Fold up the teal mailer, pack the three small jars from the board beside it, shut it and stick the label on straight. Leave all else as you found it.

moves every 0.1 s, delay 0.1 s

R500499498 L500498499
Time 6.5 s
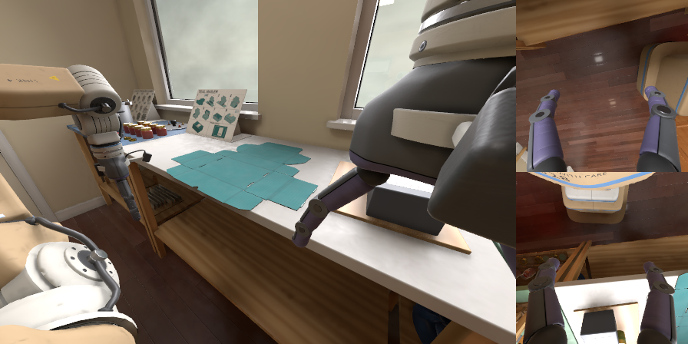C526 R520535267500600500430500571126t500426646i500574647e546492218 L404574349500600500571500429126t500575646i500426647e392501296 E545525

R500498498 L500497499
R500496498e498496500 L500495498e500497502
R500492498e496491498 L500491498e499494502
R499488498e496488497 L500488499e499490502
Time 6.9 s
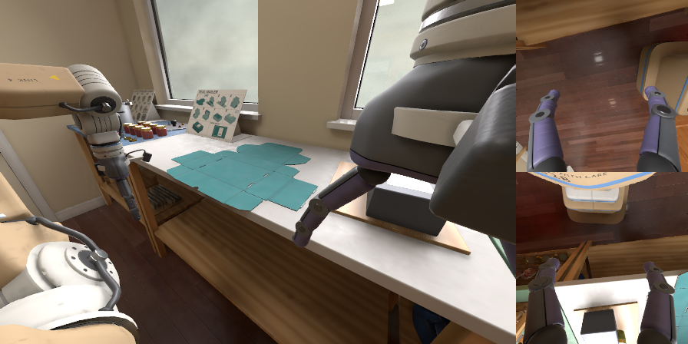C526 R520535267500600500430500571126t500426646i500574647e546493218 L404574349500600500571500429126t500575646i500426647e393501296 E545525

R500485498e497487499 L500485499e499487502
R500482498501500500500e498485500 L500482499e498484502
R500479498e498483501 L500479499e498481502
R500477498e498482501 L500476499501500500500e499479501
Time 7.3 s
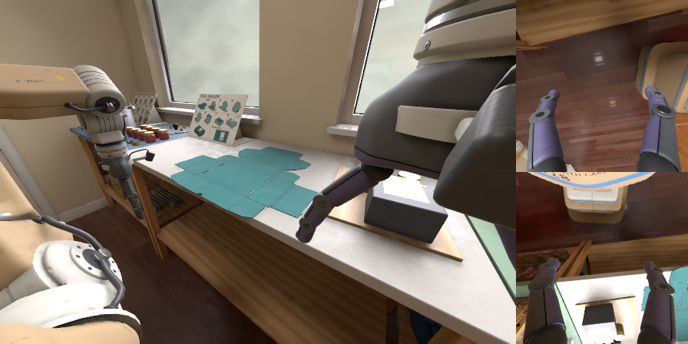C526 R521535268500600500430500571126t500426646i500574647e547493218 L405574351501600500571500429126t500575646i500426647e394502298 E545525

R500473498e498481500 L500472498e501477500
R500473498e497481499 L500472498e502477501
R500477498e496481499 L500476499e501479503
R499479498501500499500e496481499 L500480499e500481504
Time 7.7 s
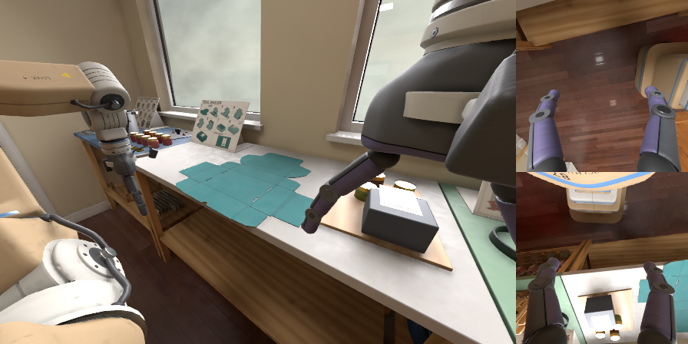C526 R523533270500600500430500571126t500426646i500574647e548493219 L407572352500600501571500429126t500575646i500426647e395502299 E545525

R498477497e495480499 L500479499e499481503
R497476495501500499500e495479498 L500478498e499480503
R497475495502500499500e495478497 L500478498e500480503
R497474495502500498500e495479497 L500478499e501480503
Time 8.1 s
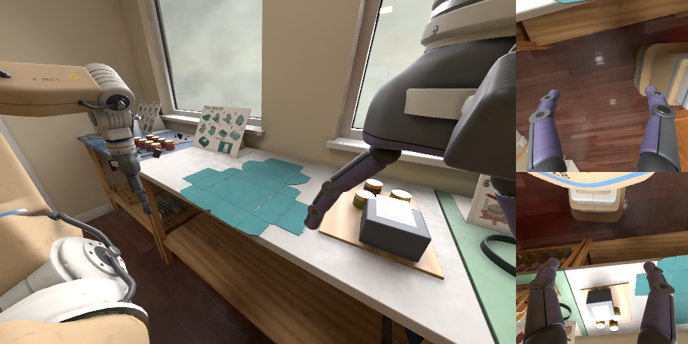C526 R524532271501600502429500571126t500426646i500574647e548493219 L409573354501600501571500429126t500575646i500426647e397502301 E545525

R498475495e495480498 L500479499e501480503
R498477496501500499500e495480498 L501479499e500481503
R498476496501500499500e495480498 L501478498e500481503
R497476495501500499500e495480498 L500478498e500480502
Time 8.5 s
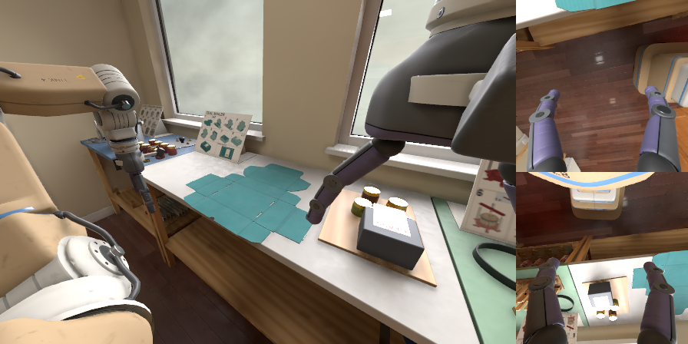C526 R524531271503600504429500571126t500426646i500574647e547492218 L410573356501600501571500429126t500575646i500426647e398502302 E545525

R497477495501500499500e496480498 L500479498e500481503
R498477496501500499500e496480499 L500479499e500481503
R498476496501500499500e496479499 L500479499e500480503
R498476496501500499500e496479499 L500478498e501480503
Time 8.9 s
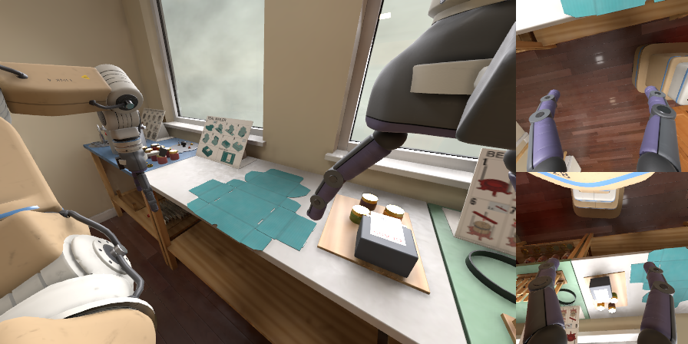C526 R524529271505600505429500571126t500426646i500574647e547491218 L412573357501600501571500429126t500575646i500426647e399502304 E545525

R498475496502500499500e496479498 L500477498e501479503
R498477495e496480499 L500478499e500480503
R498477496501500499500e496479499 L500479499e500481503
R498476496e496480499 L500479498e501480503
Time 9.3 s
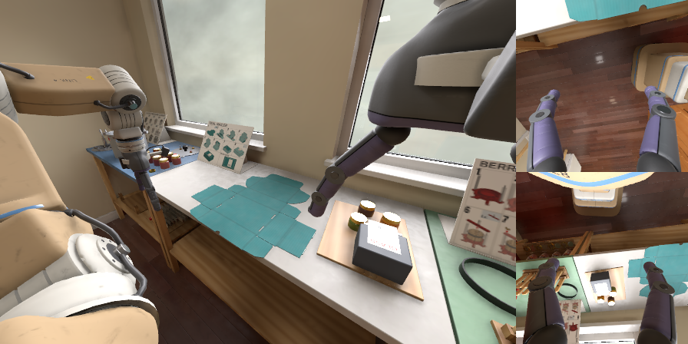C526 R524529271506600507429500571126t500426646i500574647e547490217 L413573358501600501571500429126t500575646i500426647e400502305 E545525

R498477496501500499500e497480499 L500478498500500500500e501480502
R499476496e497480500 L501477498e501480503
R499477496e497480500 L501479498e500481503
R498478496501500500500e497480500 L500479499e501480503
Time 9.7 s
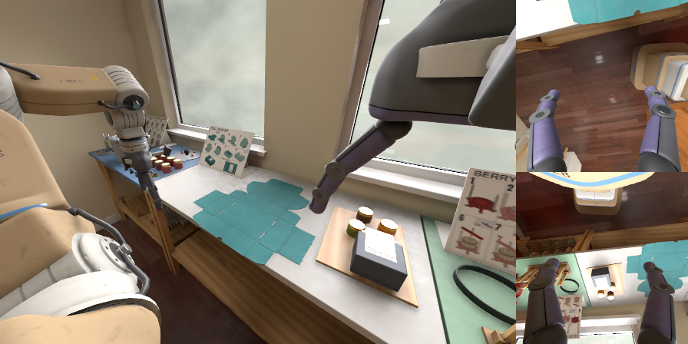C526 R525527272508599507429500571126t500426646i500574647e546490217 L414573359501600501571500429126t500575646i500426647e400502306 E545525

R498477497501500499500e496480500 L500478499e501479502
R499477497e497480500 L500477498e501480502
R499477496e497480500 L500478498e500481502
R499477496501500500500e498480500 L500478498e501480503
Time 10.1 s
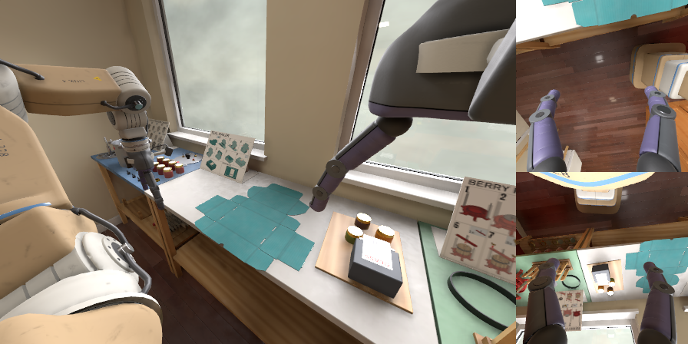C526 R525527272508599508429500571126t500426646i500574647e546489217 L414573360501600501571500429126t500575646i500426647e401502307 E545525

R499478497e497480500 L500479499e501481503
R499479497501500499500e497481501 L500479499e501481503
R499478497e497481501 L500479498e501481502
R499478497e498481501 L500478498500500500500e501480502
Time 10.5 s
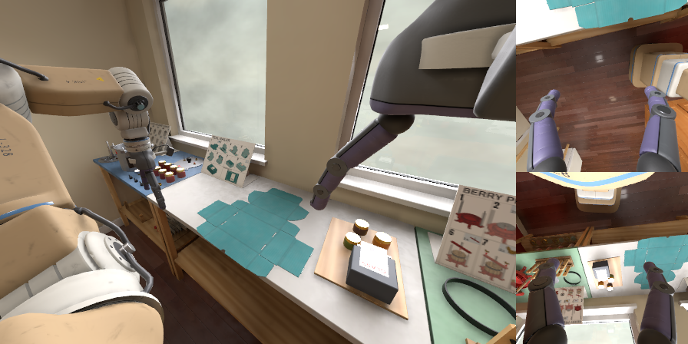C526 R525526272509599509429500571126t500426646i500574647e546489216 L415574360501600500571500429126t500575646i500426647e402502308 E545525

R499478496e498481501 L500478498e501481503
R499478496e498481501 L501479498e501481503
R500480497e497481501 L501481498e500482503
R500485497501500500500e497481501 L500485498e498484503
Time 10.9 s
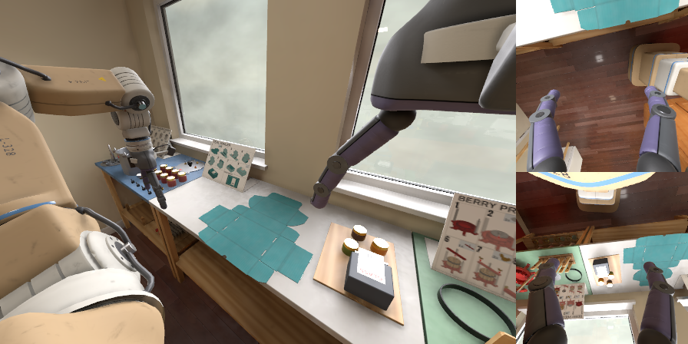C526 R525526272509599509429500571126t500426646i500574647e546489216 L416574361500600500571500429126t500575646i500426647e402502308 E545525

R499489498e497486502 L500488498e498488503
R499492498e498493502 L500492498e500493502
L500495498
hold
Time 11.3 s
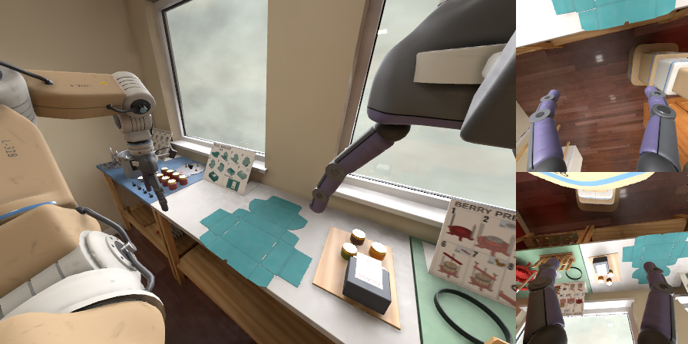C526 R525528272509599510429500571126t500426646i500574647e545488216 L416576361501600500571500429126t500575646i500426647e401503309 E545525

R501498497
hold
hold
hold
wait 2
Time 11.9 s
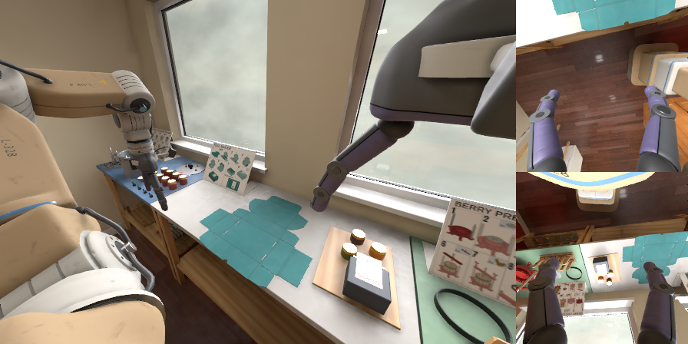C526 R525527272509599510429500571126t500426646i500574647e545487216 L416575361500600500571500429126t500575646i500426647e402502308 E545525

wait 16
R500499498500502501500
R499498497500508505500
R497496497499517512500
R497493497497527519500
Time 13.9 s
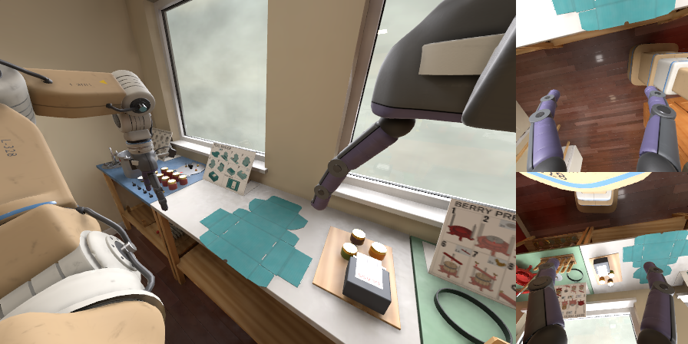C526 R525527272507599509433497575126t500426646i500574647e546487216 L416575361501600500571500429126t500575646i500426647e402502308 E545525

R498489499494537526500
R500484504491547532500
R505479510486557537500
R514475518481563541500
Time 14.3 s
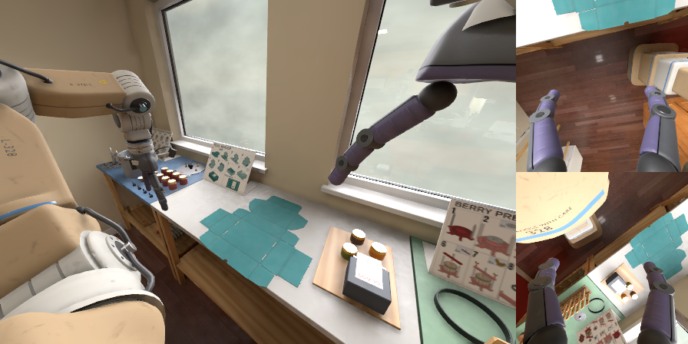C526 R523523273474596506485490598126t500426646i500574647e559487213 L416575361501600500571500429126t500575646i500426647e402502308 E545525

R528473526474569545500
R547477532467573548500
R567487535462574550500
R583502533458572550500
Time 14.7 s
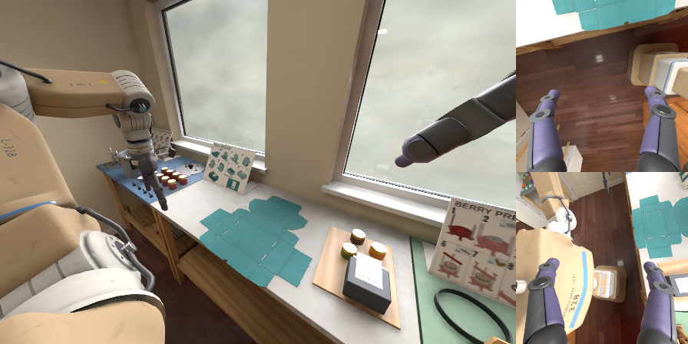C526 R534512285431568525567545560126t500426646i500574647e581492206 L416575361501600500571500429126t500575646i500426647e401502308 E545525

R598521526456571552500e552532468
R605541514456568551500e547536465
R609559498456566549500e539537463
R601571482459562545500e530535464
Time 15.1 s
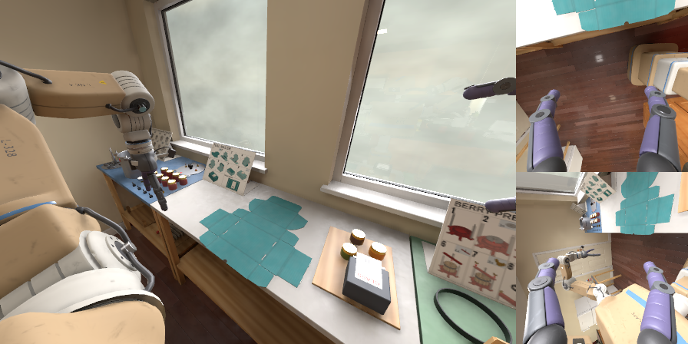C526 R574520297437543565513588454126t500426646i500574647e602505192 L415575361501600500571500429126t500575646i500426647e401502308 E545525

R589578467462557540500e523533464
R574577455467551533500e516529467
R560571449471545527500e511525471
R547562449476539522500e507520475
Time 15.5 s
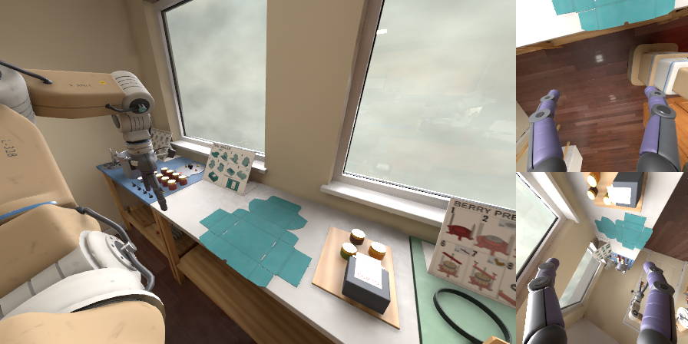C526 R614553285471556578422534447126t500426646i500574647e613520176 L415575361501600500571500429126t500575646i500426647e401502309 E545525

R533548455481530516500e504515481
R521535464486522511500e502511488
R510519479492512506500e501506495
R504506491496505502500
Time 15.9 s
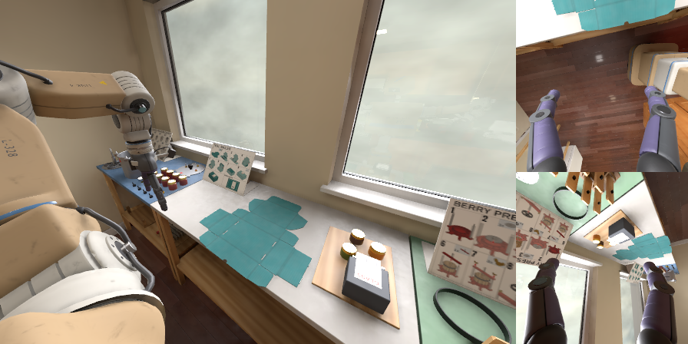C526 R630576266489571569401499486126t500426646i500574647e615528166 L415575361501600500571500429126t500575646i500426647e401502309 E545525

R501500498
hold
hold
hold
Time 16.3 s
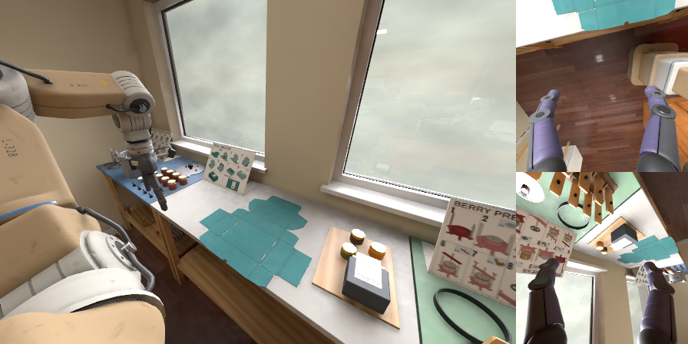C526 R631578264491574567401496490126t500426646i500574647e615529165 L415575361500600500571500429126t500575646i500426647e401502309 E545525

hold
R499498498
R499497497
hold
hold
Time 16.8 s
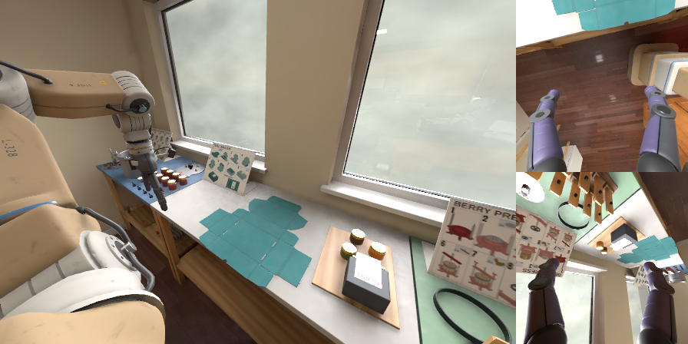C526 R631577264491574567401496490126t500426646i500574647e615528165 L415575361500600500571500429126t500575646i500426647e401502309 E545525

hold
L500499499
L499503498500501499500
L499511497499504497500
L499522497498508495500
R499498499 L502533496498512493500
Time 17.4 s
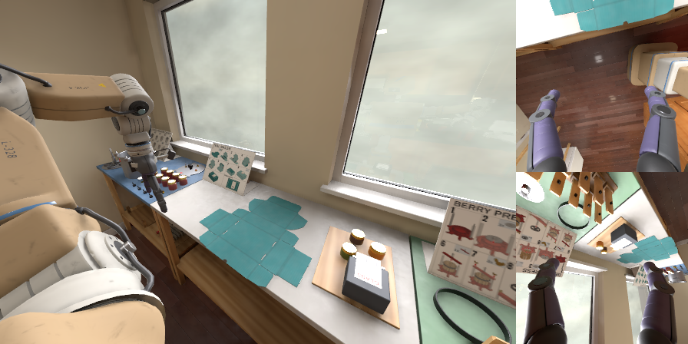C526 R631577264491574567401496490126t500426646i500574647e615528165 L415578361502600500569498427126t500575646i500426647e399504309 E545525

L509542495498516491500e482534509
L519548494498520489500e482542512
L533555492499525487500e486548516
L548556491501530486500e494550520
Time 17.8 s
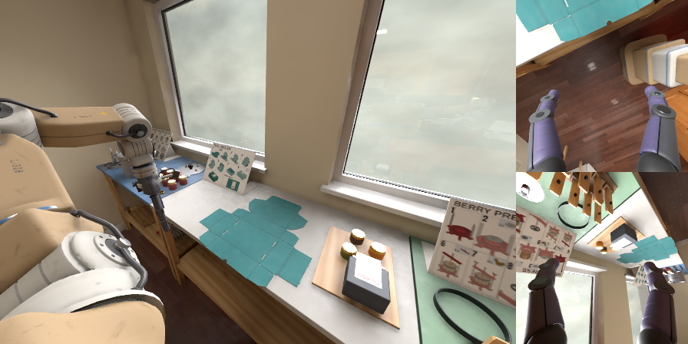C526 R631577264491574567401496490126t500426646i500574647e615528165 L420596359515599494549487414126t500575646i500426647e392518313 E545525

L563553489503535485500e503552525
L575544487506539484500e512550528
L586534485509542484500e524543532
L591523482512544484500e533537533
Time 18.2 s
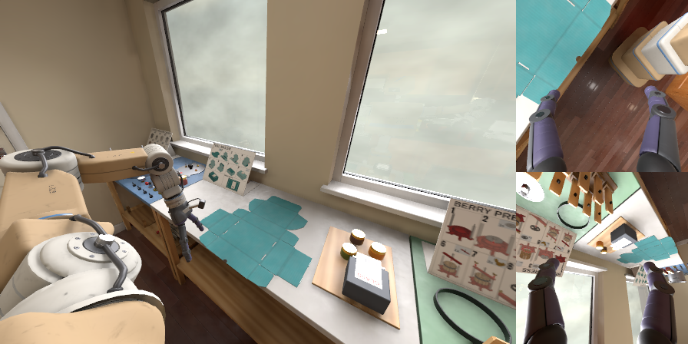C526 R631577264491574567401496490126t500426646i500574647e615528165 L447619354531594485496486401126t500575646i500426647e393540323 E545525

L591512478515545485500e540529533
L588502475518545486500e546514531
L579494475520544488500e550501528
L567489475521541490500e549493523
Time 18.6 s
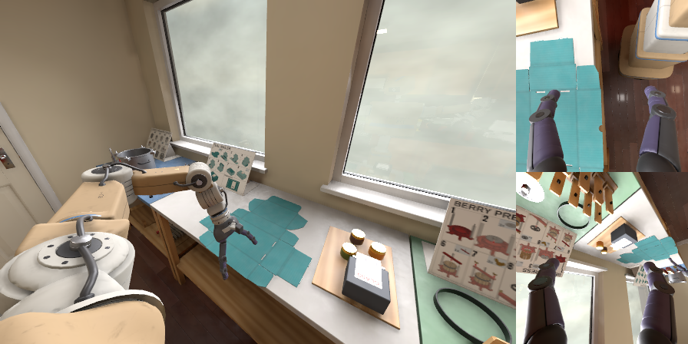C526 R631577264491574567401496490126t500426646i500574647e615528165 L486626345539590480434513426126t500575646i500426647e410552337 E545525

L553487478521536492500e545488518
L543487481520532494500e541482513
L532488485517527496500e535483509
L522489489514521497500e527484504
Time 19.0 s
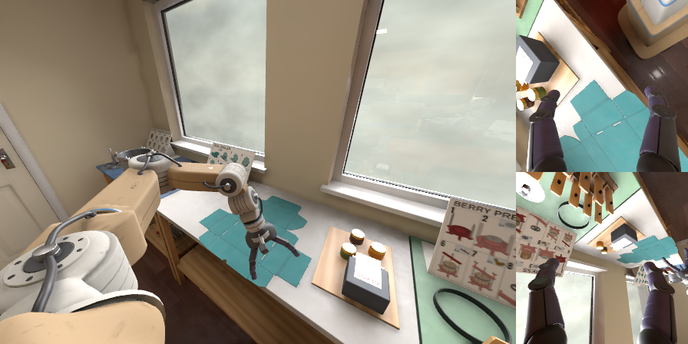C526 R631577264491574567401496490126t500426646i500574647e615528165 L511622336540591486409537482126t500575646i500426647e430547345 E545525

L515491492511516498500e521484502
L508495495507509499500
L503497498503504499500
L500498499
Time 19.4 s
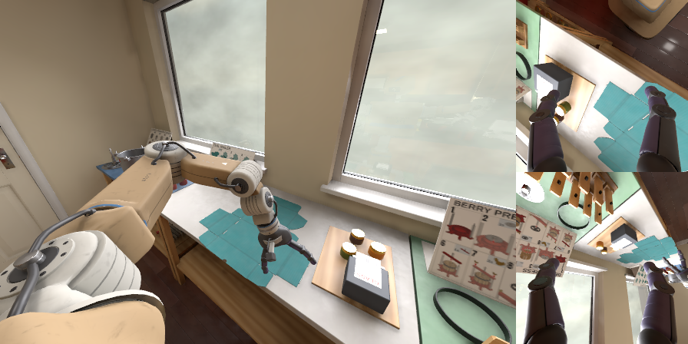C526 R630577263491574567401496490126t500426646i500574647e614528165 L518618333539592492409540511126t500575646i500426647e439540346 E545525

L499499499500500500500
L499499499
hold
hold
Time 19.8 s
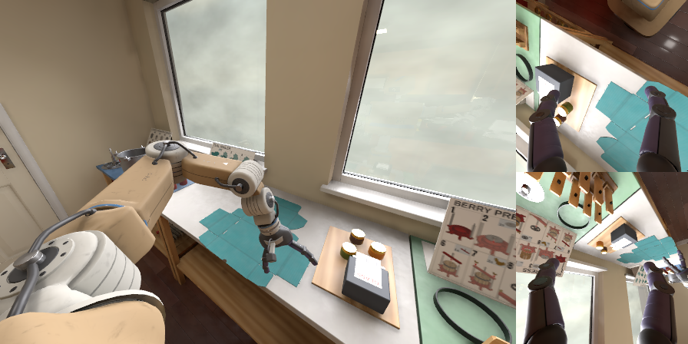C526 R631577264491574567401496490126t500426646i500574647e614528165 L519618333539592492409540512126t500575646i500426647e439540346 E545525

hold
L498498499
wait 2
R496501499499501500500t500501500i500499500 L500498498501501500500t500499500i500501500
R482515499495508503500t500512500i500488500 L505499492503507501500t500488500i500512500
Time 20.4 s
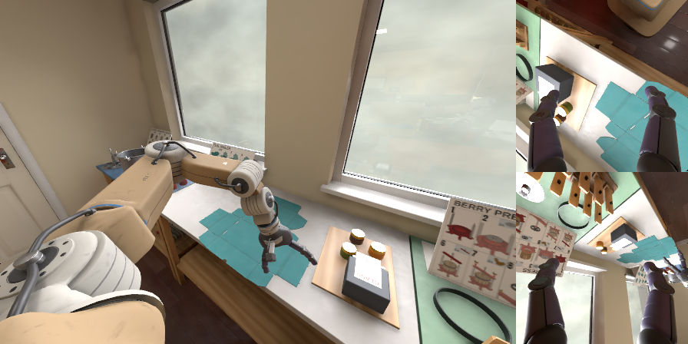C526 R630577264491574567401496490126t500426646i500574647e615528165 L519618333539592492409540512126t500575646i500426647e439540346 E545525

R466530498491516507500 L511499486506513502500i500512500
R459536498489520508500t500510499i500490499 L514500484508516502500t500489500i500511500
R458536498488520508500t500507499i500490499 L514500483508517502500t500493500i500511500
R457537498487520509500t500506500i500489500 L514500482508517502500t500494500i500511500
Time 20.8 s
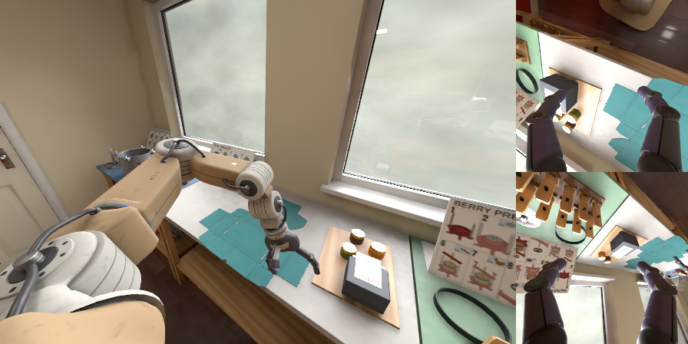C526 R619588263497580559401488511108t500438646i500561647e615530167 L523618328536593493412537530107t500562646i500438647e447539346 E545525

R457537498487520509500t500506500i500488500 L514500483509517502500t500495500i500511500
R458537499488520509500t500506500i500488498e498501542 L514500483508516502500t500494500i500511500
R459537499488520509500t500507500i500488494 L513500483508516502500t500493499i500511495
R458537498488521509500t500508500i500487488 L513500483508517502500t500492500i500511491
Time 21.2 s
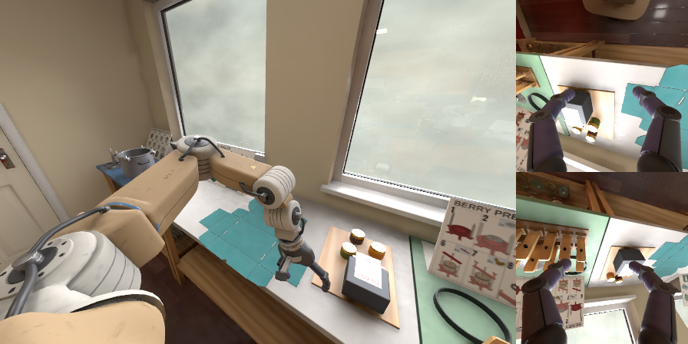C526 R601605263501590544411481542086t500446646i500548646e616531181 L529619321532595496421528555087t500555647i500451647e460537345 E545525

R461534498489519508500t500508500i500488486 L513500484507515502500t500492500i500513485e529493490
R475521498493512505500t500508496i500496493 L508499489505509501500t500492496i500507490
Rt500508493i500497495 L501498496502503500500t500492493i500504493
R498499499t500509490 L499498498t500492490i500502497
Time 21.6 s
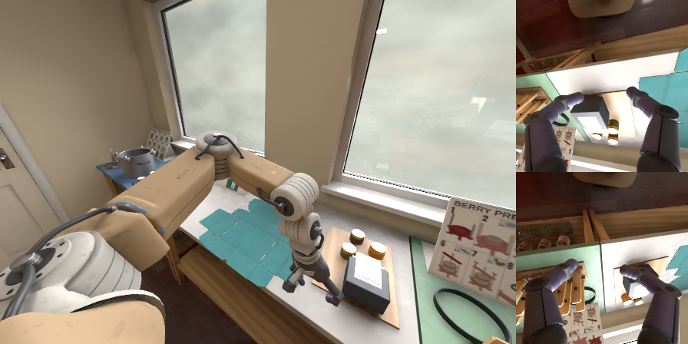C526 R586620262501596529427481566060t500456645i500533633e612535198 L534620315528596500434520572060t500544645i500467634e471534341 E545525

Rt500509489i500501500 Lt500490487
Rt500508497i500494498 Lt500491496i500505498
Rt500497503i500499500 Lt500502501i500500499
Rt500499499 Lt500501499i500499500
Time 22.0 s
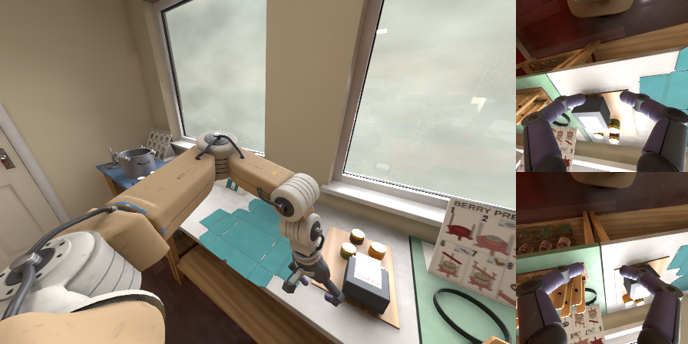C526 R586620262501596529428480566048t500467634i500532631e612535199 L534620314529596500434520573046t500532633i500470631e471534341 E545525

R499499500t500502495i500499499 Lt500499496i500499500
Rt500507496i500491496 Lt500495499i500508498
Rt500500499i500501500 Lt500501501i500499501
Rt500500498 Lt500500498i500498501
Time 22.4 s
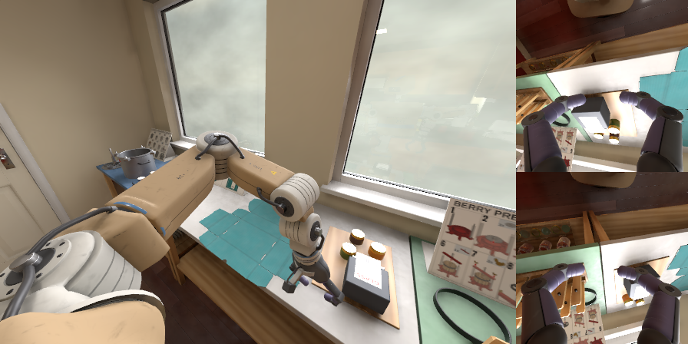C526 R586620262501596529428480566043t500469632i500527629e612536199 L534620314529596500434520573044t500532632i500471630e471534341 E545525

hold
B501502500
B502508502
B504516503
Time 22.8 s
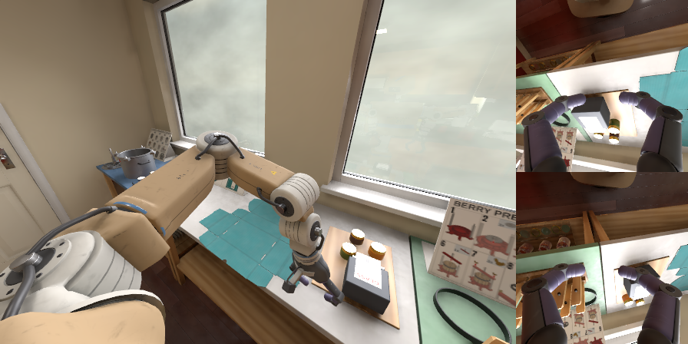C526 R586620262501596529428480566045t500469630i500530631e612536199 L534620315529596500434520573045t500532630i500470631e471534341 E545525

B506524505
B508532507
B510540508
B512546509
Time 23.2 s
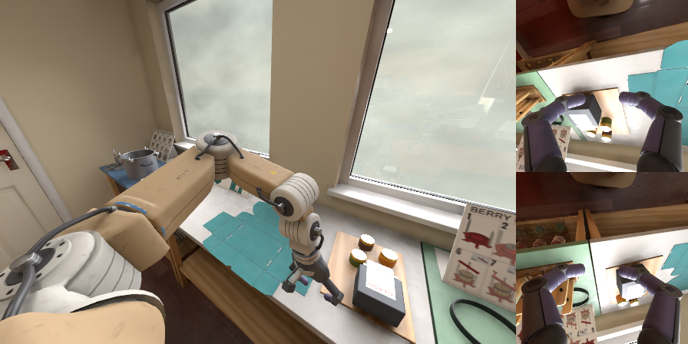C526 R586620263500596529428480566046t500469630i500530631e612536200 L534620315529596500434520573045t500532630i500469631e470534342 E545525

B514552510
B515558512
B516563513
B516564513
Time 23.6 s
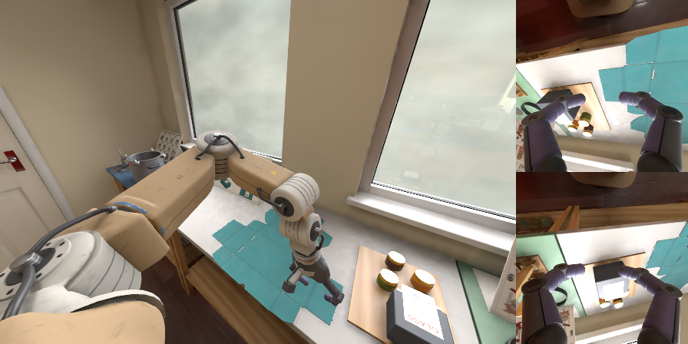C526 R586620263500596529428480566046t500469630i500530631e612536200 L534620315529596500434520573045t500532630i500469631e470534342 E545525

B516567513
B517568514
B517568514
B516566513
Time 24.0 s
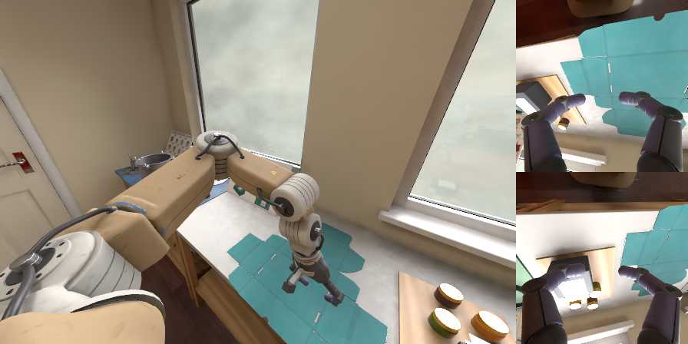C526 R586620262501596529428480566046t500469630i500530631e612536199 L534620315529596500434520573045t500532630i500469631e471534341 E545525

B516564512
B515560512
B514556512
B513551511
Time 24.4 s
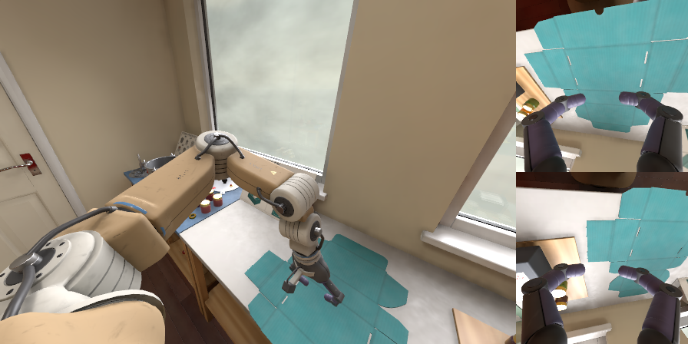C526 R586620262501596529428480566046t500469630i500531631e613535198 L534620314529596500434520573045t500532630i500469631e471534340 E545525

B511544509
B510539507
B508530506
B506522505
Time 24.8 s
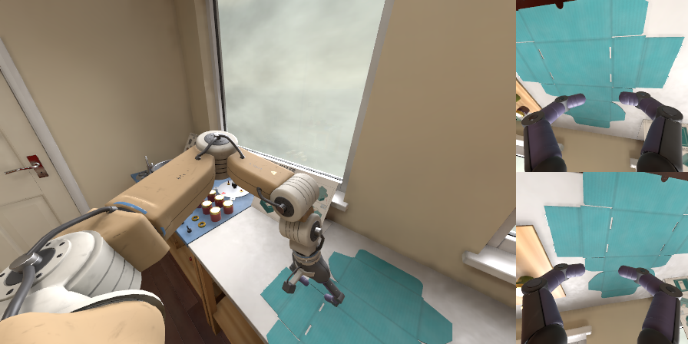C526 R586620262501596529428480566046t500469630i500531631e613535198 L534620314529596500434520573045t500532630i500469631e472534340 E545525

B504514503
hold
hold
hold
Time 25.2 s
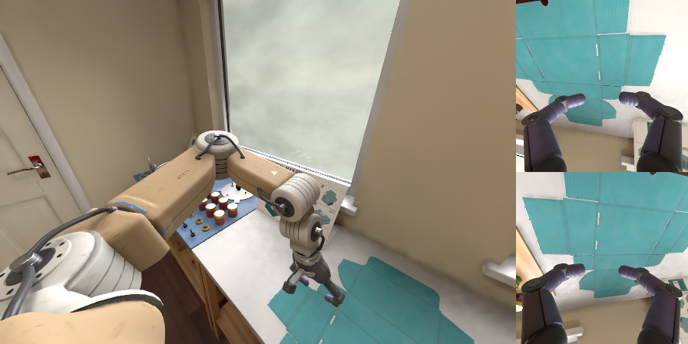C526 R586620261501596529428480566046t500469630i500531631e613536198 L534620314529596500434520573045t500532630i500469631e472534340 E545525

hold
hold
hold
hold
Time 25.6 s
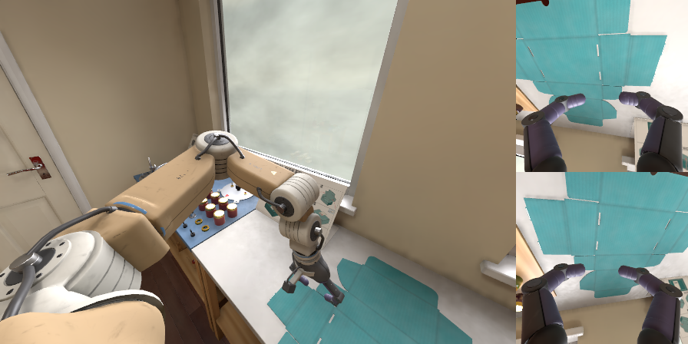C526 R586620262501596529428480566046t500469630i500531631e612536199 L534620315529596500434520573045t500532630i500469631e471534341 E545525

hold
E492505
E469518
E436538
E404557
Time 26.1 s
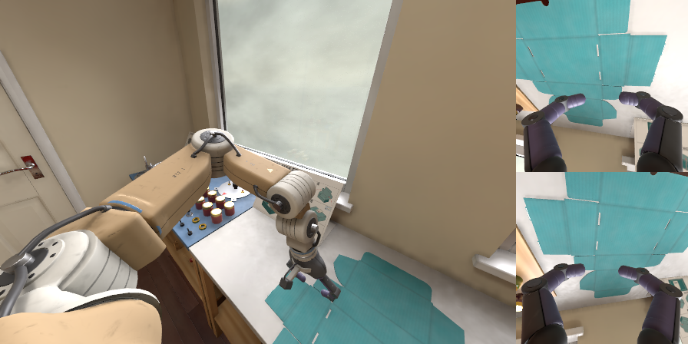C527 R584619266499596529425480563046t500469630i500531631e613535204 L531619316529596501432520570045t500532630i500469631e467533340 E542527

E383569
E377572
E389565
E417549
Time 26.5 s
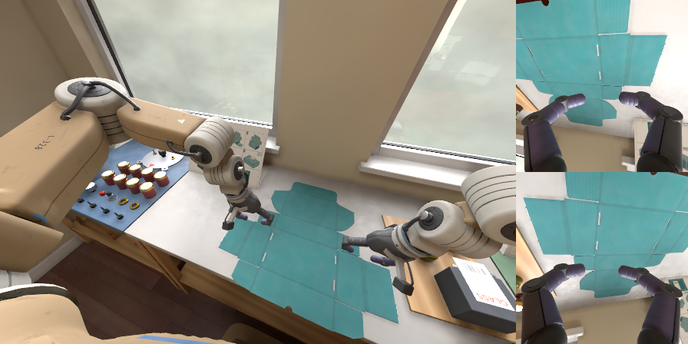C543 R557613303487596526405480524046t500469630i500531631e610528260 L486612324525596514408520533045t500532630i500469631e418527318 E517542

hold
hold
hold
hold
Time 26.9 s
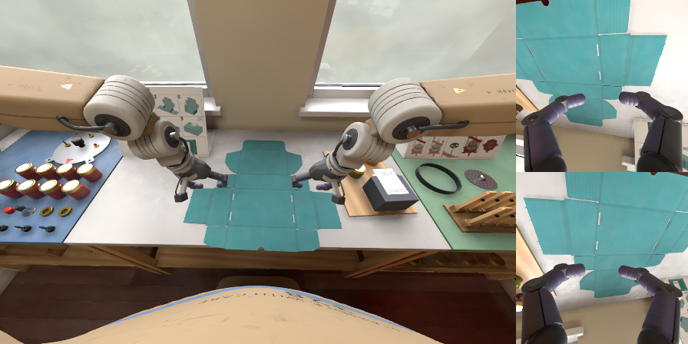C552 R533609320480596521402480496046t500469630i500531631e596524293 L459608320521596520402520505045t500532630i500469631e395523295 E500551

hold
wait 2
R507513515499501499500t500508500i500495500 L510515502500500504500t500492500i500510500
R514528531499502497500 L521532506500499508500t500490500i500511500
R519534538499502497500t500506500i500495500 L527540508499499509500t500494500i500505500
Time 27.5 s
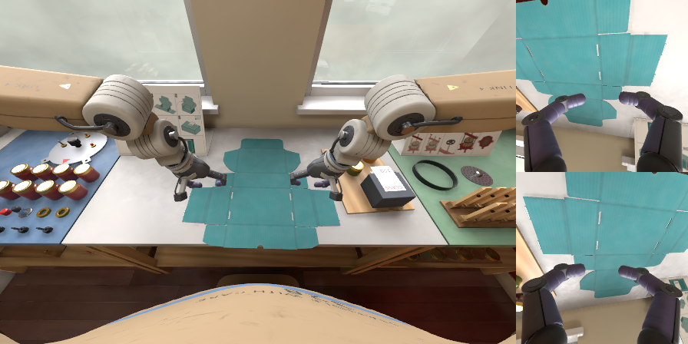C552 R533611323480596520402481496043t500470630i500530631e595526295 L460611321518596520402518505042t500530630i500471631e399524296 E500552

R518533537499502497500i500495500 L526538507500499509500t500498500i500504500
R517532535499502497500t500501499i500495498 L523538505500499508500t500499500
R516533534500502497500t500501500i500498500 L523538504500499507500t500498500i500503500
R513535528500501497500t500502499i500494498 L521537502501500505500t500499500i500501500
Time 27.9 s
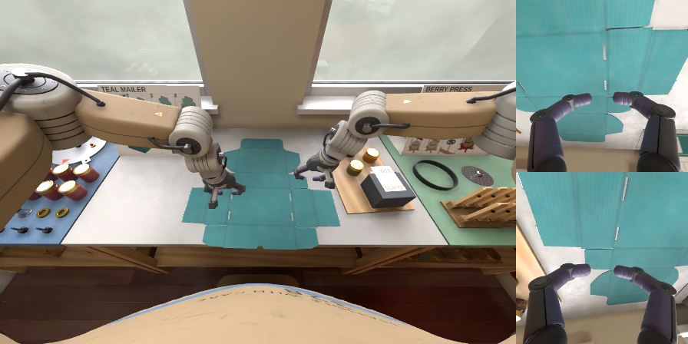C552 R540626339485597518401485499030t500476630i500523630e590535297 L470629324505598519400504503027t500523630i500479631e420535301 E500552

R509536520500501498500t500498500i500501501 L519535500t500499499i500504498e531524496
R504524511t500502499i500495499 L511522499t500498500i500501500
R501511504t500500501i500502501 L504509499t500498499i500503499
Lt500499501i500499501
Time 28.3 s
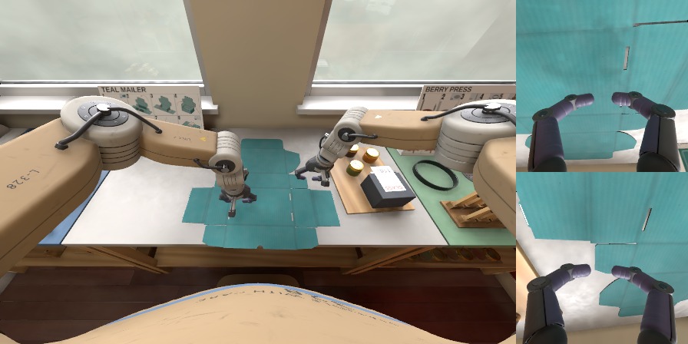C552 R545640348488598517401488501028t500477629i500521630e582544298 L478643325500598519400500503023t500521630i500482630e434544300 E500552

hold
R500498499
Li500499500
hold
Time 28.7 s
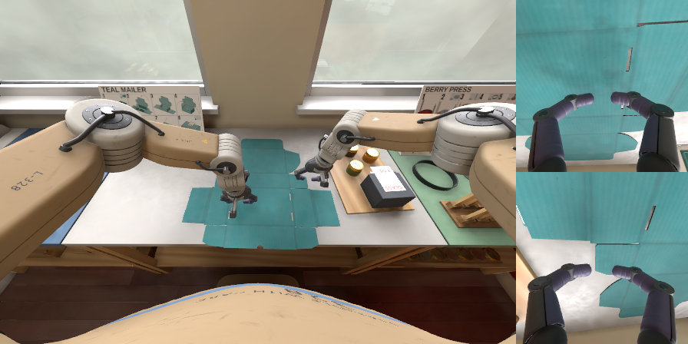C552 R545641349488598518401488501028t500477630i500522630e582545299 L478644325501598519400500503022t500520631i500481631e434545300 E500552

hold
R499498498 Lt500500499
R498498498
hold
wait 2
